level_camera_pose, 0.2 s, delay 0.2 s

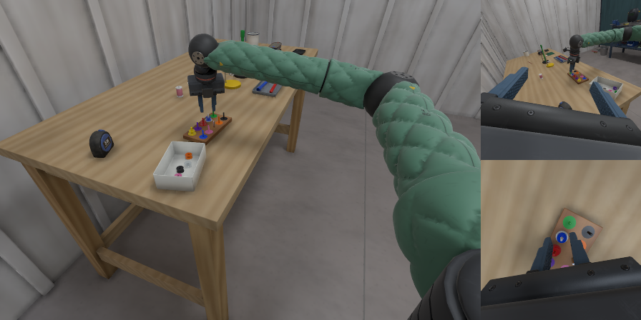R -113 392 795, -5 97 25, 98 0 22, 31. L -523 148 488, 74 7 67, 60 40 -70, 110. Camera 456, 0 62 79, 100 0 0
R472598449495597525598500522031 L369537372574507567560540430110

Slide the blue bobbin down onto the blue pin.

R472599449495597525597500522031
